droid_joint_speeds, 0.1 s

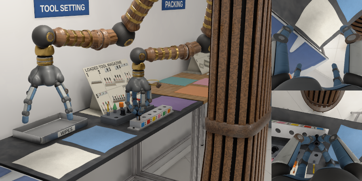R joints 59 25 -119 103 22 -90 8, 405 -10 89, 0 0 -100, 58 82 0, 17, tips 0 -18 178, 18 0 177, 0 18 177, -18 -1 178. L joints -23 43 99 108 -43 -97 5, 438 569 231, 0 0 -100, 0 -100 0, 195, tips 0 110 179, 110 0 179, 0 -110 179, -110 0 179. Torso joints 696. Base. Camera -584 1523 648, 53 -81 -24, -84 -55 0

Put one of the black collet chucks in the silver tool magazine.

[0.02, 0.01, -0.07, -0.04, -0.04, 0.12, 0.02, 0.99, 0.000, 0.000, 0.000, 0.000, 0.000, 0.000, 0.000, 0.000, 0.000, 0.000, 0.000, 0.000, 0.00, 0.00, 0.00, 0.00, 0.00, 0.00, 0.00, 0.00, 0.000, 0.000, 0.000, 0.000, 0.000, 0.000, 0.000, 0.000, 0.000, 0.000, 0.000, 0.000, 0.000, 0.000, 0.000, 0.00]
